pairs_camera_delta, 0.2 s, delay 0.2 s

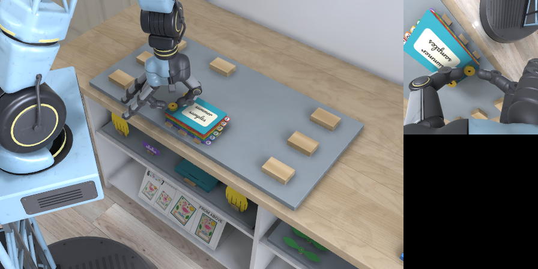R -81 -79 1323, 4 69 72, -99 11 -6, 27, tips 0 -26 158, 30 122 159, 0 24 160, -30 125 157. Camera 973, 0 -69 -72

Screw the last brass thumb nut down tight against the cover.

position x=+0 y=+2 z=-1 rotation rx=-3.0 ry=-31.9 rz=-34.1 grip=-10 thumb thumb_x=+0 thumb_y=+3 thumb_z=+0 index index_x=+0 index_y=+2 index_z=-2 middle middle_x=+0 middle_y=-7 middle_z=+0 ring ring_x=+0 ring_y=+0 ring_z=+0
